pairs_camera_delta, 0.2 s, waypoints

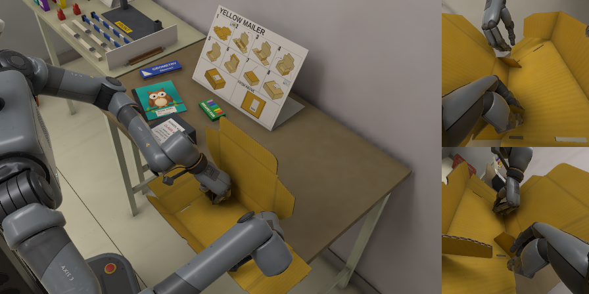R 113 236 1088, 20 49 85, -13 -84 52, 15, tips 17 31 123, 25 62 125, 6 63 125, -14 63 121. L -11 156 1231, 6 59 81, -91 -30 28, 0, tips 14 -29 123, 23 -45 123, 6 -43 122, -14 -43 56. Base. Camera 1833, 0 -69 -72

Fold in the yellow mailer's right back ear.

R: position x=+26 y=+19 z=-19 rotation rx=+4.0 ry=-3.9 rz=+1.0 grip=+1 thumb thumb_x=+0 thumb_y=+0 thumb_z=+0 index index_x=+0 index_y=+1 index_z=+0 middle middle_x=+0 middle_y=+0 middle_z=+0 ring ring_x=+0 ring_y=+0 ring_z=+0 | L: position x=+1 y=+11 z=+17 rotation rx=-0.4 ry=-0.1 rz=-0.2 grip=+1 thumb thumb_x=+3 thumb_y=-13 thumb_z=-3 index index_x=+0 index_y=+5 index_z=-2 middle middle_x=+0 middle_y=+1 middle_z=+0 ring ring_x=+0 ring_y=+1 ring_z=+0 | base forward=+0 left=+0 turn_left=+0.0
